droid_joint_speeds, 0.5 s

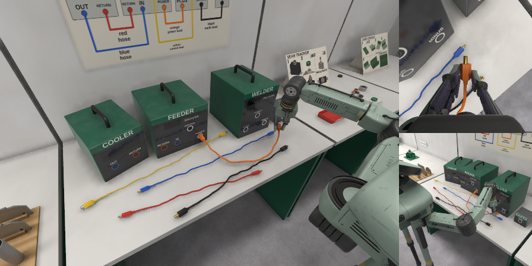R joints 85 107 -80 105 97 -90 66, 674 -272 953, 16 -16 -97, -70 -72 1, 23. Torso joints 621. Base. Camera 176 449 1552, 68 -37 -63, -48 -88 0

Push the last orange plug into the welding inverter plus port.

[-0.08, -0.13, 0.05, 0.22, 0.00, 0.11, -0.64, 1.00, 0.001, 0.000, 0.000, 0.000]
